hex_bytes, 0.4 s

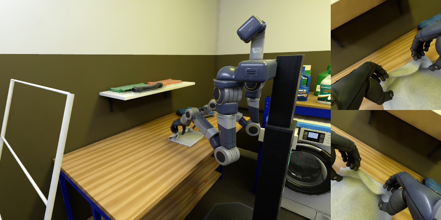R 178 487 1241, -27 96 -6, -78 -18 60, 37, tips 15 21 124, 21 72 125, 4 72 125, -12 73 121, -28 75 109. L 88 488 1137, 2 96 28, 70 18 -69, 36, tips 15 -21 125, 21 -73 125, 4 -72 125, -13 -72 122, -28 -75 109. Base. Camera 1354, -1 28 96, 100 3 0

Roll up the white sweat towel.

7FC8738058D17FD7F79E08008008008008008008008008008008008008008008007F378D8057367F980BA1480080080080080080080080380C800800800800800800800800800
